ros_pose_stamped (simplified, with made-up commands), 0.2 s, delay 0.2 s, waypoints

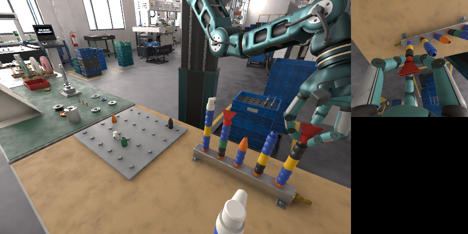R 427 448 212, 1 -1 -100, -83 -56 0, 18, tips 0 -18 152, 15 9 152, -15 9 152. Base. Camera 815 308 438, -76 -38 -52, -45 89 -1
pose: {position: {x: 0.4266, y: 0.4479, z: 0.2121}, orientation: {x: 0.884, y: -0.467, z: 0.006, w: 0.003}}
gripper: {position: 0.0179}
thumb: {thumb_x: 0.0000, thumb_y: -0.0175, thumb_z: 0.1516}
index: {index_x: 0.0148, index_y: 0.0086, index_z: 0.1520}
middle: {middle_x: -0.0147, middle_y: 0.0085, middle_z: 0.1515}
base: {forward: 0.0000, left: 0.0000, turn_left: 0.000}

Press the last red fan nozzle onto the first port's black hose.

pose: {position: {x: 0.4266, y: 0.4479, z: 0.1961}, orientation: {x: 0.882, y: -0.472, z: 0.003, w: 0.000}}
gripper: {position: 0.0037}
thumb: {thumb_x: 0.0000, thumb_y: 0.0081, thumb_z: 0.1360}
index: {index_x: -0.0151, index_y: -0.0114, index_z: 0.1281}
middle: {middle_x: 0.0142, middle_y: -0.0085, middle_z: 0.1296}
